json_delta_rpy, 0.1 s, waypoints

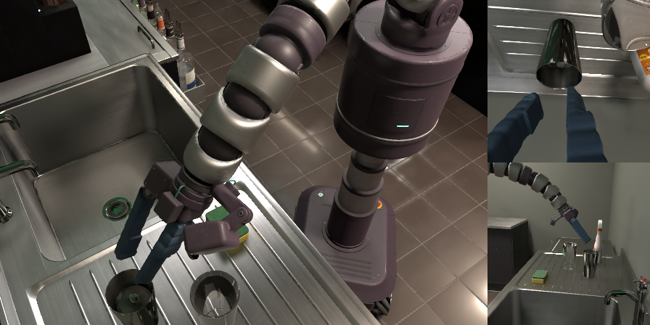R 750 -441 203, 46 -41 -79, 54 83 -12, 38. Camera 1048 -207 878, -64 -14 -76, -21 98 0

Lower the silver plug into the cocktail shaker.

{"arm": {"position": {"x": -14.7, "y": 10.4, "z": 26.2}, "rotation": {"roll": -1.5, "pitch": -4.3, "yaw": 0.9}, "grip": 0.47}}
